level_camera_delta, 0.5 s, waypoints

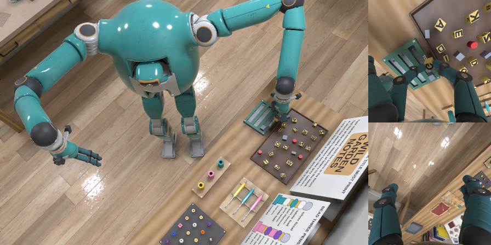R -501 1022 383, 0 100 0, 100 0 0, 126, tips 0 -75 146, 12 74 147, -12 74 147. L 261 1288 657, 4 100 -3, 26 -4 -97, 56, tips 0 15 145, 12 -104 128, -12 -14 148. Base. Camera 1361, -11 89 45, 99 12 0

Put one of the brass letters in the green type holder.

R500500500 L414511502494484495485t500493498i500500501m500509497 B500500500
